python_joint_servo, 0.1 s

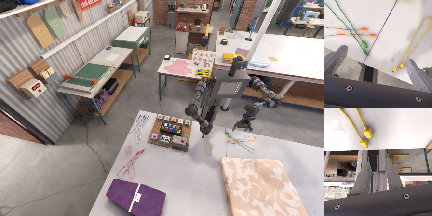R joints 78 32 -111 88 -71 33 151, 376 -224 996, -63 27 -72, -21 -96 -19, 27. L joints 105 2 -99 81 -84 16 169, 541 27 1211, 0 0 -100, 0 -100 0, 110. Torso joints 932. Base. Camera 1290 -711 2391, -66 -1 -75, 0 100 -1
right.servo_j([1.359, 0.564, -1.940, 1.531, -1.245, 0.583, 2.632])
right.gripper.move(0.027)
left.servo_j([1.828, 0.034, -1.732, 1.411, -1.463, 0.278, 2.942])
left.gripper.move(0.110)
torso.move(0.932)
base.move(0.000, 0.000, 0.000)

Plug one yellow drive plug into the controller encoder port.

right.servo_j([1.316, 0.325, -2.040, 1.396, -1.266, 0.704, 2.719])
left.servo_j([1.828, 0.035, -1.732, 1.412, -1.462, 0.277, 2.943])
